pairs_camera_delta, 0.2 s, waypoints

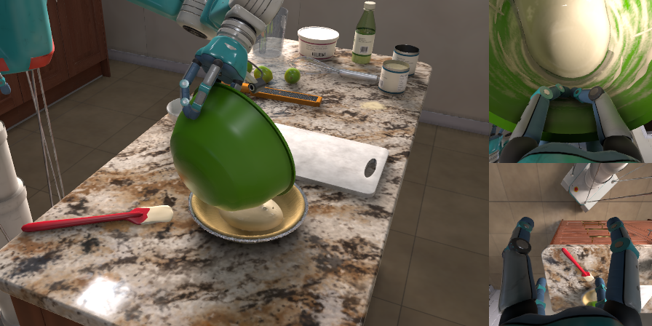R -480 -116 828, -3 84 55, 93 -18 33, 126, tips 0 -73 123, 72 0 123, 0 72 123, -72 0 123. L -75 -75 759, -44 88 -18, 89 45 -1, 1, tips 0 8 121, 9 0 121, 0 -7 122, -6 0 121. Camera 598, 3 -84 -54

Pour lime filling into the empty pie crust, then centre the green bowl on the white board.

R: position x=+0 y=-1 z=+0 rotation rx=-0.1 ry=+0.0 rz=+0.0 | L: position x=-35 y=+38 z=-19 rotation rx=+12.5 ry=+7.3 rz=-9.6 grip=-1 thumb thumb_x=-3 thumb_y=-22 thumb_z=-16 index index_x=-8 index_y=+4 index_z=-4 middle middle_x=-9 middle_y=+27 middle_z=-22 ring ring_x=+32 ring_y=+3 ring_z=-33
